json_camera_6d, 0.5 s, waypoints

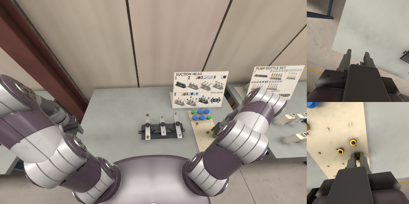R 440 238 786, 0 63 77, 100 -3 3, 16. L -430 170 625, 0 63 78, 94 -27 21, 40. Base. Camera 783, 0 -63 -78
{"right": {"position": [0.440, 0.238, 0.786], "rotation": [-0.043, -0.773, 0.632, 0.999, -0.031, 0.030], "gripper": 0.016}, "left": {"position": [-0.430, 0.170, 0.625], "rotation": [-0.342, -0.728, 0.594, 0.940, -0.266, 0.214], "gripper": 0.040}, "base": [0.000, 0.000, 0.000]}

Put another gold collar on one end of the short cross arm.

{"right": {"position": [0.426, 0.218, 0.766], "rotation": [-0.043, -0.774, 0.632, 0.999, -0.032, 0.030], "gripper": 0.009}, "left": {"position": [-0.430, 0.170, 0.625], "rotation": [-0.342, -0.728, 0.594, 0.940, -0.267, 0.213], "gripper": 0.040}, "base": [0.000, 0.000, 0.000]}
